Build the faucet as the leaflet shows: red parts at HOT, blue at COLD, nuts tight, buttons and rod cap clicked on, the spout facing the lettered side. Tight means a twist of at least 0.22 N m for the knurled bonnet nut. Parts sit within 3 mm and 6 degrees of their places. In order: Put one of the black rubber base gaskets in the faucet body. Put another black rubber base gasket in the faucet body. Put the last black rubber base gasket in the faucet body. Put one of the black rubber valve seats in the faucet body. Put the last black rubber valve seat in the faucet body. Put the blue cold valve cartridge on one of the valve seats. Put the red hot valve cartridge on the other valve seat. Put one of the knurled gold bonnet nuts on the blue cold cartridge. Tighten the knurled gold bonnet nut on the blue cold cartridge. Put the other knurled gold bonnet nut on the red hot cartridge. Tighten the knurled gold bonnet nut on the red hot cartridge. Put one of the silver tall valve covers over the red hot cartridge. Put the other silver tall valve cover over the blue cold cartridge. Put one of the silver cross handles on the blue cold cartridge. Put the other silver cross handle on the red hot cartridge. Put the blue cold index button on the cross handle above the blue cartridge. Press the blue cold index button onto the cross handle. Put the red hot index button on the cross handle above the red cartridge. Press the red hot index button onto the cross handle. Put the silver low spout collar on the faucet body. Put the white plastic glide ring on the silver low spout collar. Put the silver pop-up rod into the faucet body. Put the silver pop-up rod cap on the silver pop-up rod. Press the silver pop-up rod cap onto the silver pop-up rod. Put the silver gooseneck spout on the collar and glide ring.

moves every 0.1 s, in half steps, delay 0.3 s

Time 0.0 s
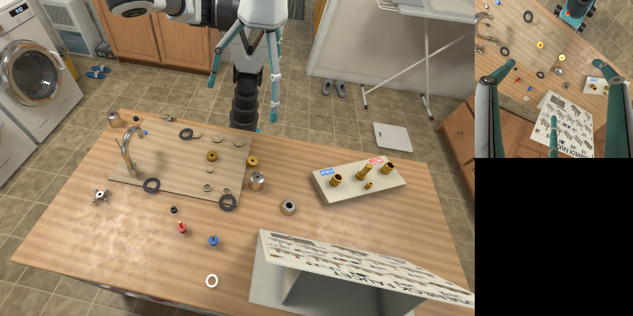C555 R514586358500600500599500487175t500404700i583548700m417548700e444553401

R503498503
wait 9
R502500501
hold
Re496498500
Re495492502
Re493488502
R503500503e493486502
Re490484503
Re490482503
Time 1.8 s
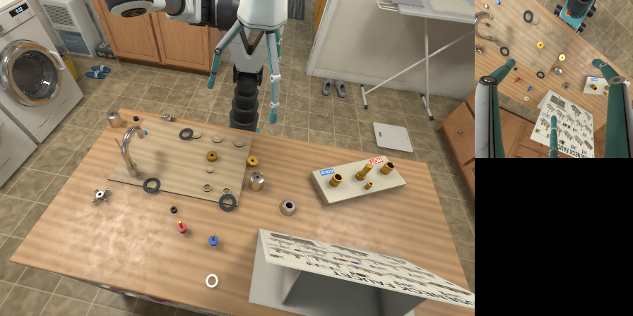C555 R514586358500600500599500487175t500404700i583548700m417548700e443553401

Re488480504
Re488478504
Re488478504
Re489478502
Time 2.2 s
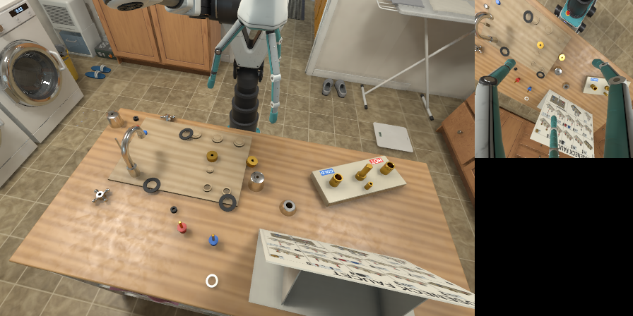C555 R514586358500600500599500487175t500404700i583548700m417548700e442550402

Re489478502
Re489476502
Re489476502
Re489476502
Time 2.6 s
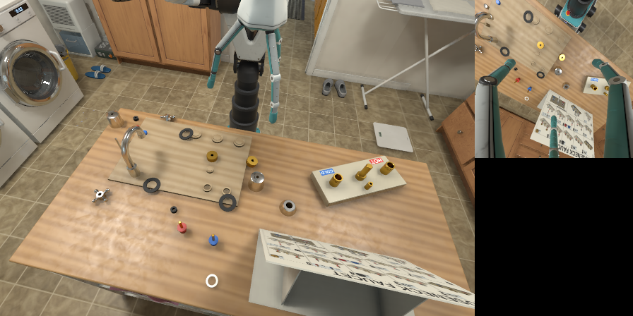C555 R514586358500600500599500487175t500404700i583548700m417548700e441546403

Re489476502
Re489476500
R503498503e489474500
R503496503e489476500
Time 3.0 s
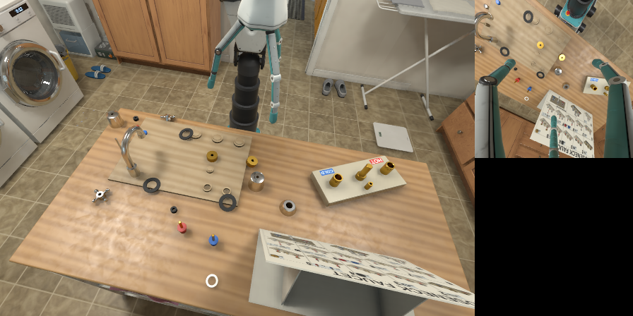C555 R514586358500600500599500487175t500404700i583548700m417548700e439542403

Re491480501
Re494486500
hold
hold
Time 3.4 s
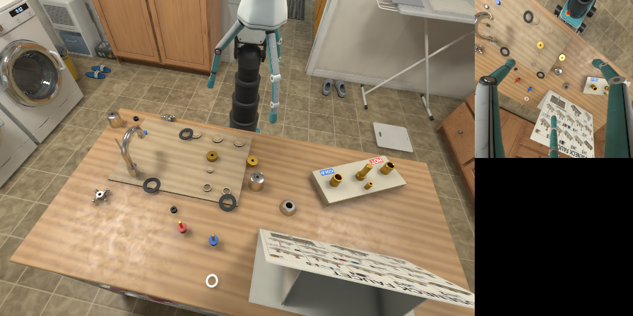C555 R514586358500600500599500487175t500404700i583548700m417548700e438537403

hold
hold
B499503503
B496513514
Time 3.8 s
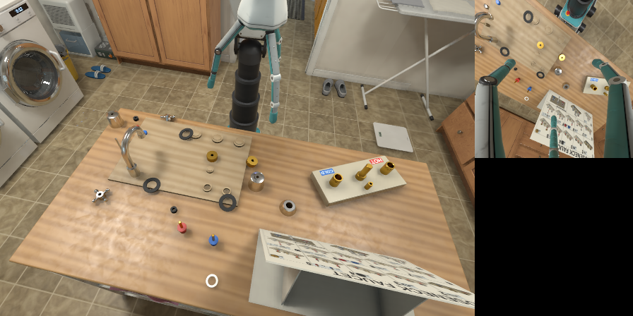C555 R514586358500600500599500487175t500404700i583548700m417548700e437535403

B491528530
B488540542
B487543544
B490534535
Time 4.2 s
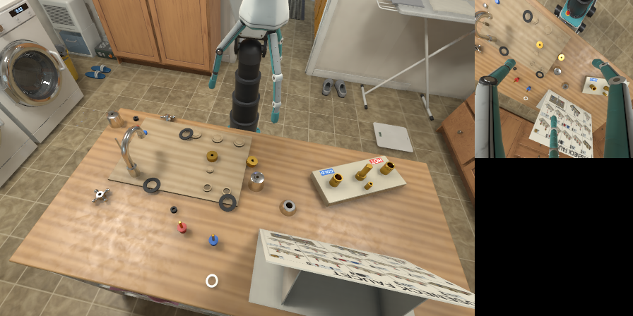C555 R516586359501600500599499488175t500404700i583548700m417548700e440535402

B495517519
B499506514
B499506524
B498514541
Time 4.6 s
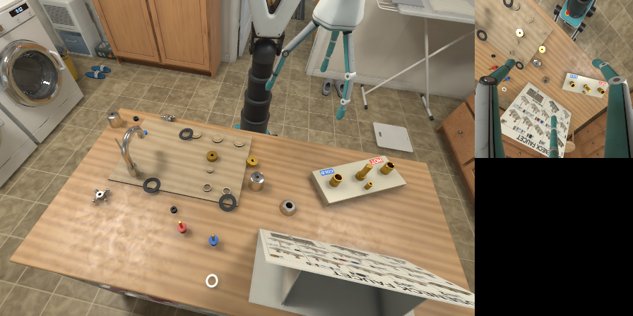C555 R552586362499600500600501499175t500404700i583548700m417548700e469535396

B498523555
R526498506 B498530564
B497532568
B497529564
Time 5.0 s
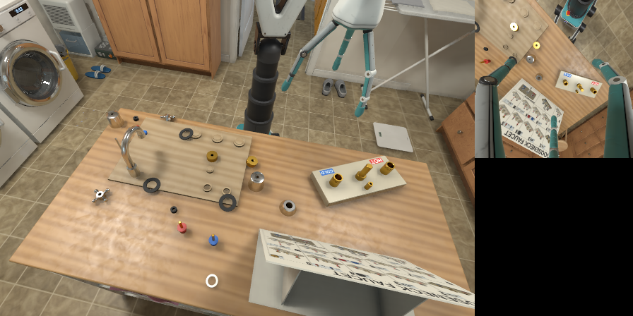C555 R558586363501600500600499506175t500404700i583548700m417548700e476535392

B498522554
B499514539
B499506521
hold
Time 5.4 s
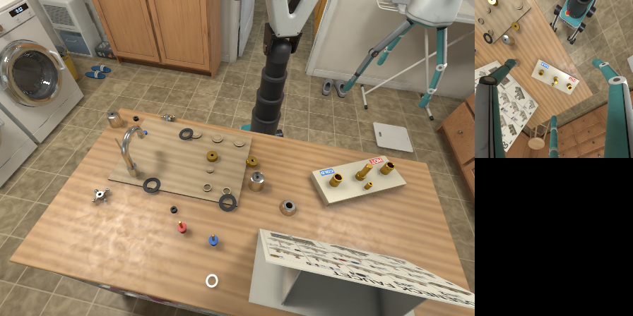C555 R598586371499600500597500525175t500404700i583548700m417548700e511535384

hold
hold
hold
hold
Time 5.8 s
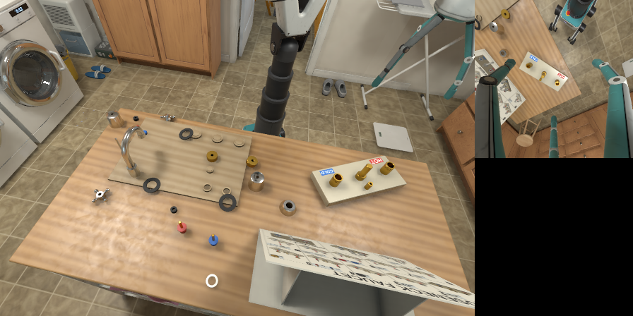C555 R611586376499600500595500532175t500404700i583548700m417548700e520535382

hold
hold
hold
hold
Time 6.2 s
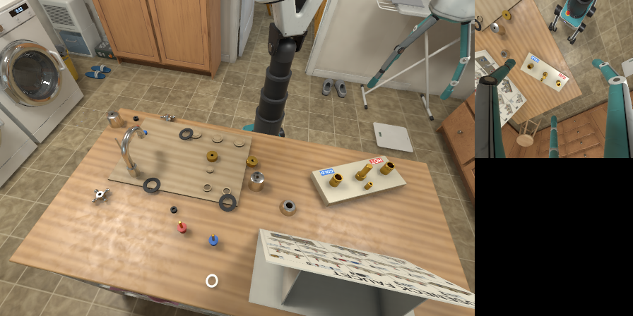C555 R609586375500600500595500531175t500404700i583548700m417548700e520535382

R479498498500506500500t500501500i499500500m501500500e474490501
R455502495500512500500t500507500i494497500m506497500e447478503
R419514488500520500500t500512500i490494500m510494500e411486502
R391530484500526500500t500511500i490494500m510494500e385502503
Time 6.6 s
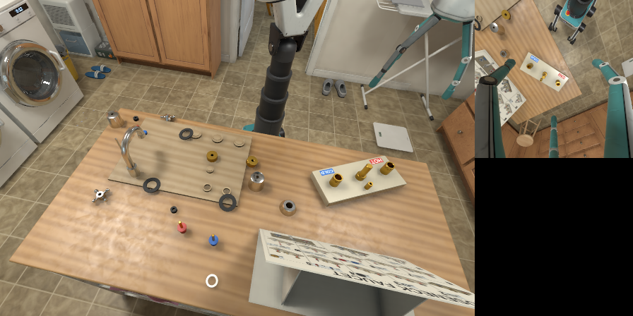C555 R610586376500600500595500531175t500404700i583548700m417548700e521535382

R371544478500532500500t500511500i491494500m509494500
R363550477500534500500t500511500i490494500m509494500
R362552479500536500500t500511500i491495500m509495500
R362552479500536500500t500511500i490495500m510495500
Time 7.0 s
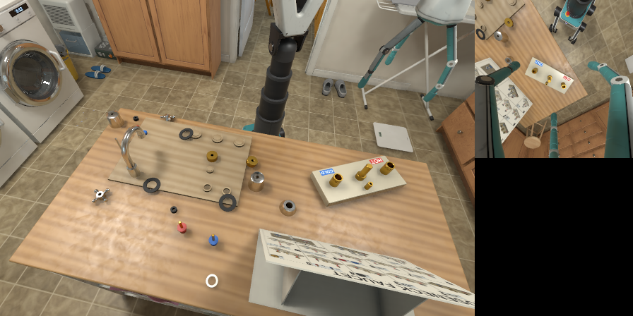C555 R599588374500600500597500523157t500415700i573542700m427542700e509533383

R362552479501536503500t500511500i490495500m510495500
R363550477501536503500t500511500i490494500m510494500e375532542
R365550478501536503500t500511500i491494500m510494500
R365552478499536502500t500511500i490494500m510494500
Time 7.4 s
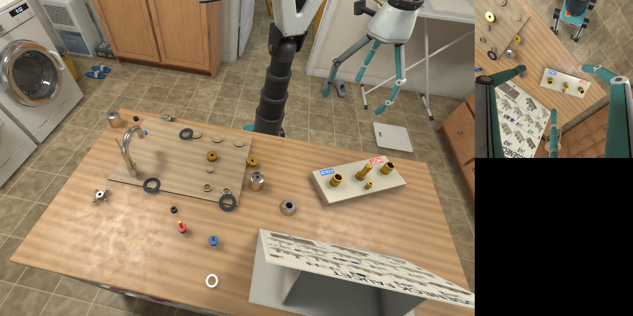C555 R577596370501600500600499504130t500429700i562536700m438536700e487539385

R363552477500534500500t500511500i490494500m510494500
R360552479499534502500t500511500i490494500m510494500
R360550479499534502500t500512496i490494498m510494498
R362550479499536502500t500512486i490494488m510494488
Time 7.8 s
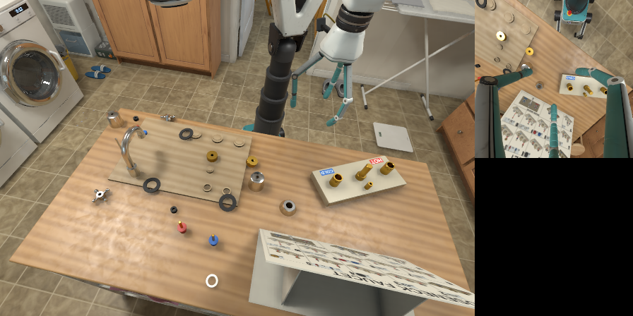C555 R555605366500600500599500483101t500444700i550529700m451529700e468544392

R363550477499536502500t500510483i491495484m509495484e410530579
R363552477500536500500t500505499i494497499m506496499
R363550477500536500500t500501496i500500496m500500496
R363552477499536502500t500502498i498499498m502499498
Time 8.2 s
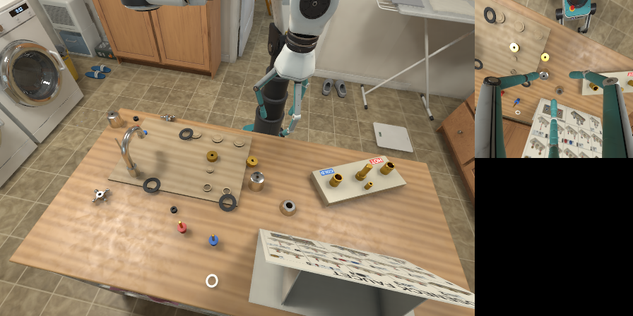C555 R532613362500600500594500465069t500460694i536520696m464520696e451551403

R363550477499536502500t500507493i491495493m509495493
R361550477499534502500t500500495i501501495m499501495
R361550477499534502500t500500499i499500499m501500499
R360550479497536501500t500504498i495497498m505497498
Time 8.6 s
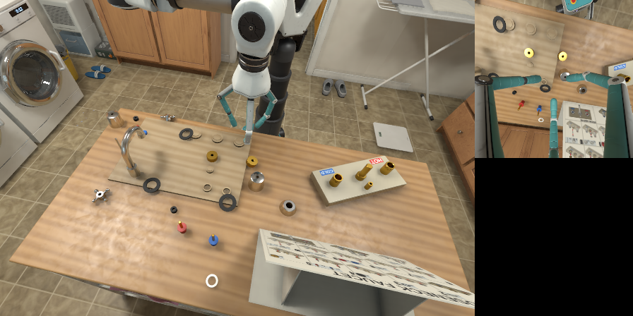C555 R510622358501600500585500447057t500465685i530517687m470517687e438555416

R362550479497536501500t500500499i500500499m500500499
R362550479497536501500t500504497i496497497m504497497
R360550479499534502500t500506497i493496496m507496496
R361550477499534502500t500496500i505503498m495503498
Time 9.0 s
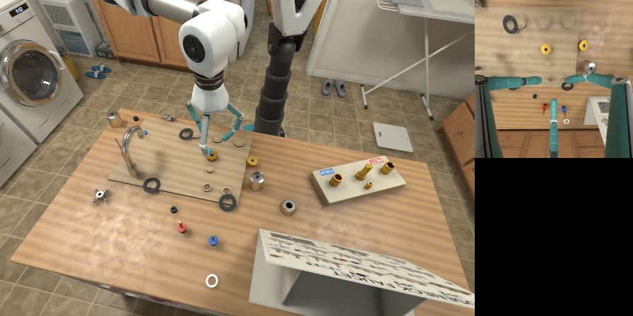C555 R487631354500600501573500431050t500468682i527516684m473516684e431558426

R363552477499534502500i507504499
R365554478499532502500i509505500
R379562479497528501500
R399576483497524501500
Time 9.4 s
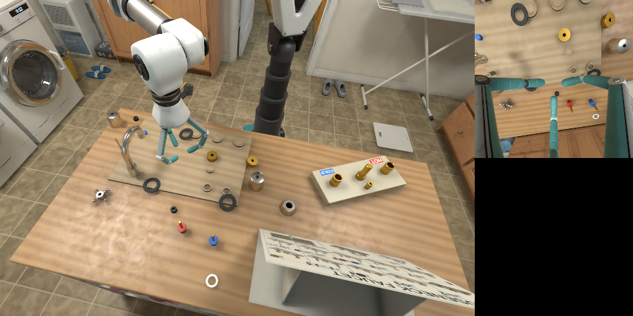C555 R465639350500600500558500419038t500473678i521512680m479512680e427559434

R431588491497518501500
R459596495499514502500
R481588499
R493574502
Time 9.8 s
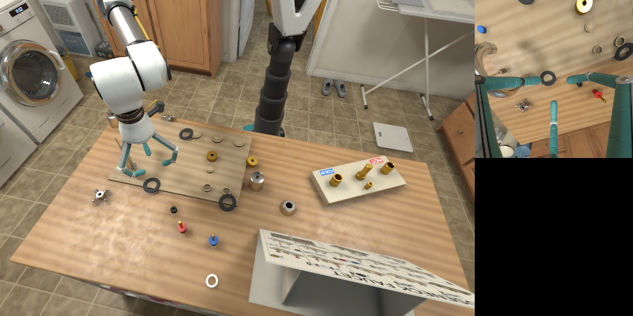C555 R444650346500600500544500410057t500465680i530517680m470517680e426560436

R499548504
R503524503
hold
hold
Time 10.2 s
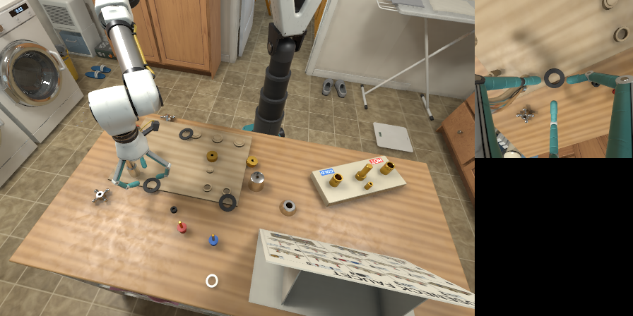C555 R439665345500600501538501408057t500465680i530517680m470518680e428562433

R501498503
hold
hold
hold
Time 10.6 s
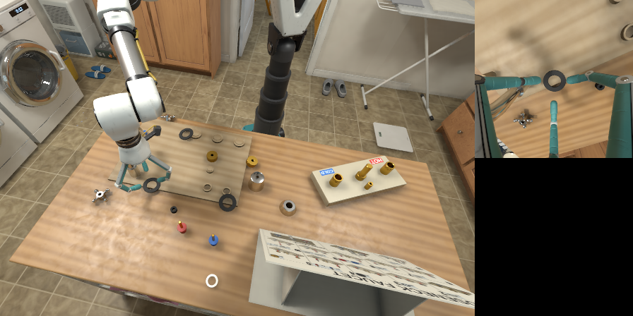C555 R439668345500600500538500408057t500465680i530517680m470518680e428563432

hold
hold
R503496503
R504494506
hold
hold
R503494503
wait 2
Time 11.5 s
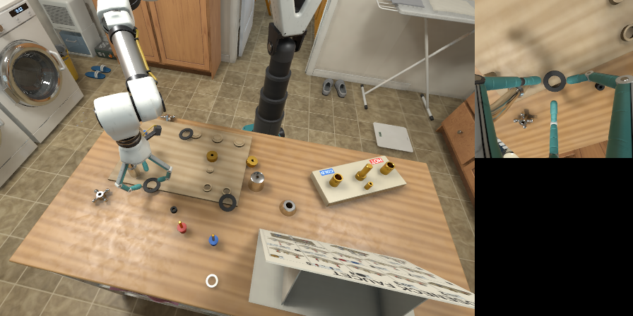C555 R439668345500600500538500408057t500465680i530517680m470518680e428563432

hold
R502518501
R503538499
R503552499e514510473
R503550499e514506473
R502542501e514508475
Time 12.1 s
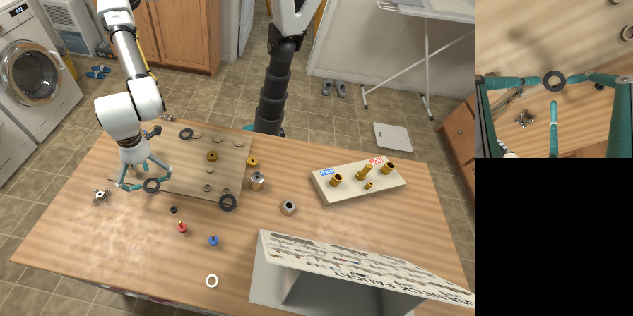C555 R439669345500600500538500408057t500465680i530517680m470518680e428563432

R501536503
R500524504
hold
hold
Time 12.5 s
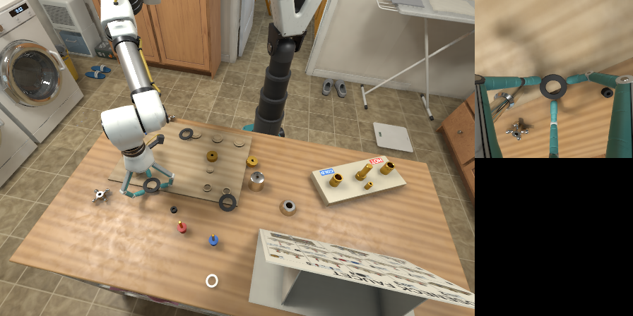C555 R439677345500600500538500408057t500465679i530517679m470518680e430564428

Ri500500502
hold
Rt500499503i500500503
Rt500505490i495497490m504497488
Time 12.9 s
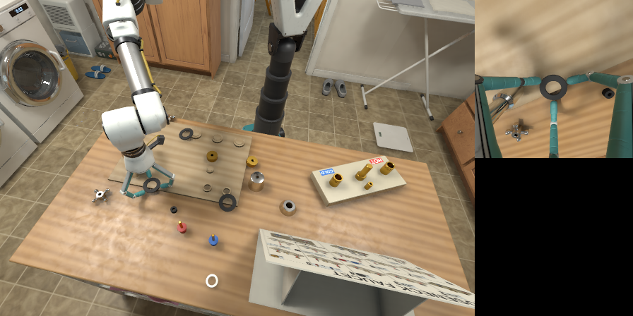C555 R439677345500600500538501408057t500466678i530518678m470518680e431564427

hold
R501514503t500505491m504498490
R501500503t500501503i499499503m501500503
R501492503t500503504i496497503m504498504
R501488503498500499500i495497503m505497503
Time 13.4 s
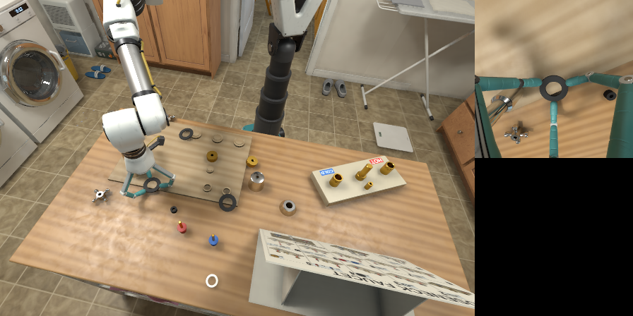C555 R439679345500600501538501408050t500468670i527516670m473515671e431565427

R503486503t500504498i494497497m506497497
R503482503
R502472505t500504496i495497496
R502462505t500503498m503498498
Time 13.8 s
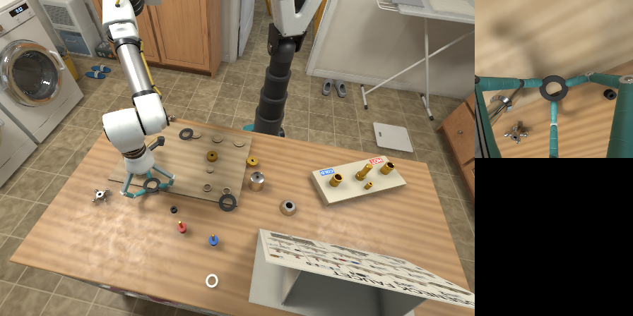C555 R439678345500600500538500408049t500469673i527515673m473515673e430565427

R500454504
R501448503
R503454503
R503468503
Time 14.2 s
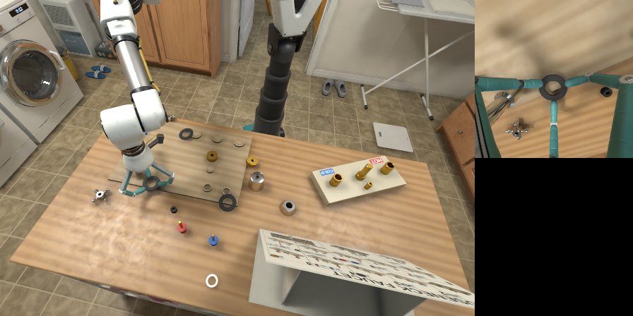C555 R439675345500600500538500408046t500470670i526515671m475515671e429564429

hold
R501492503
hold
hold
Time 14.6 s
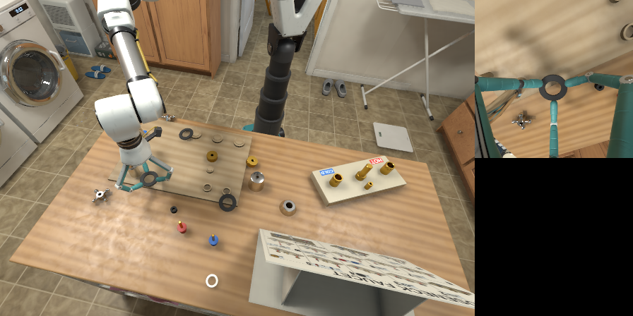C555 R439668345500600500538500408046t500470670i526515671m475515671e428562432

R501470503
R506442502
R525412503
R552402505
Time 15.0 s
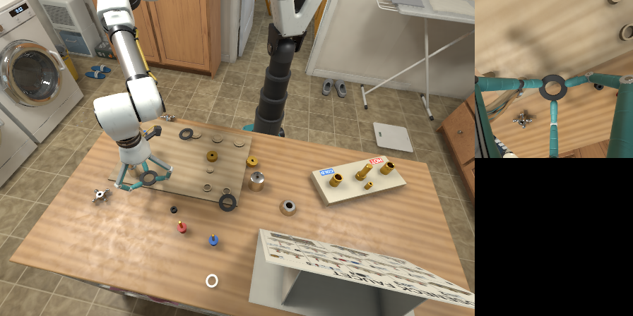C555 R439668345500600500538500408046t500470670i526515671m475515671e428562432

R588422504
R618450505
R640480504
R649494504
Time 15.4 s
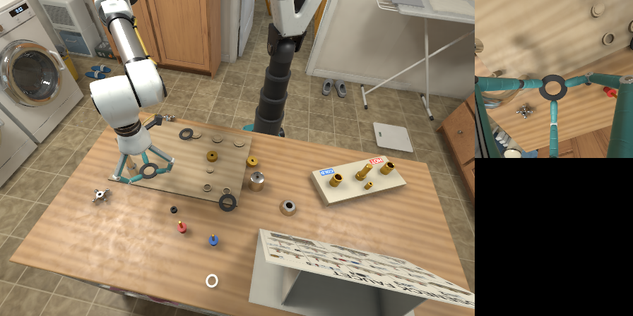C555 R444655345500600499538499408047t500470670i526515671m475515671e427561434

R650500506e530500445
R650502506
R650500506
R650502506
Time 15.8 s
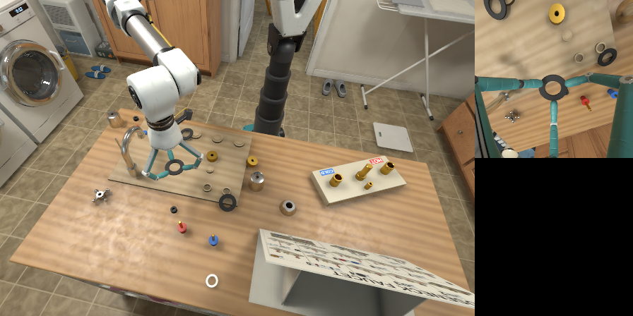C555 R465652345500600500538500408047t500470670i526515671m475515671e429561430

R650502506
R650502506
R650502504
R650502504
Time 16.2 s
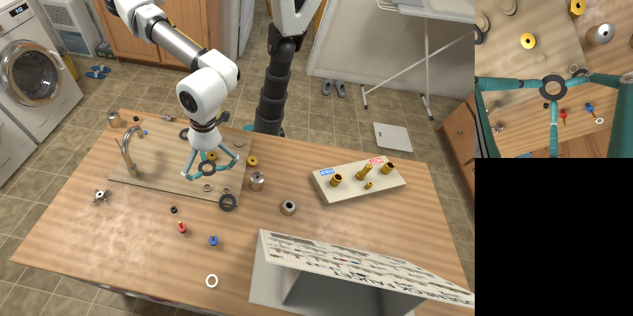C555 R489652345500600500538500408047t500470670i526515671m475515671e435561420

R650500504e577510427
R650500506e580508430
R650500506e589504429
R650502506
